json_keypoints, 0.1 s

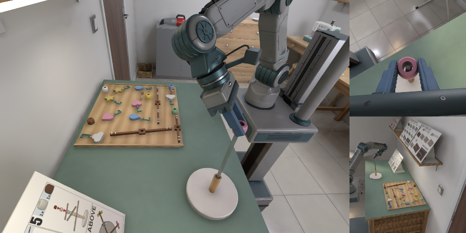R 390 430 327, -58 31 -76, 46 89 1, 31. Base. Camera 587 721 597, -10 -76 -64, -99 6 8
{"arm": {"points": [458.8, 392.9, 418.3, 378.0, 407.2, 327.1, 401.6, 452.5, 327.6]}, "base": [0.0, 0.0, 0.000]}

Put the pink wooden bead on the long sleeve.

{"arm": {"points": [458.1, 392.5, 413.1, 384.4, 420.4, 322.1, 393.8, 438.4, 322.3]}}
